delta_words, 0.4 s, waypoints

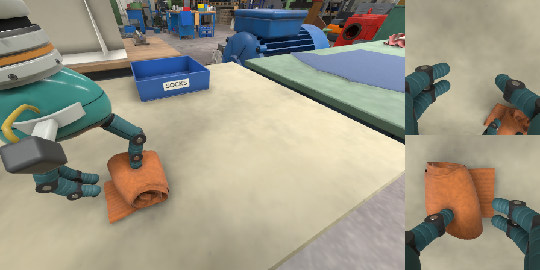R -136 189 127, 6 100 4, -83 8 -55, 46, tips 0 -32 146, 12 31 147, -12 31 147. L -310 142 148, 0 100 0, 59 0 81, 54, tips 0 36 145, 12 -35 147, -12 -35 147. Base. Head -28 42. Camera 242, 0 67 74, 100 0 0

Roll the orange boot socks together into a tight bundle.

R right 4 up 22 away 2 tipnear 2 tipleft 3 open 9t500492499i500508500m500508500 L right 0t500500500i500500500m500500500 B500500500
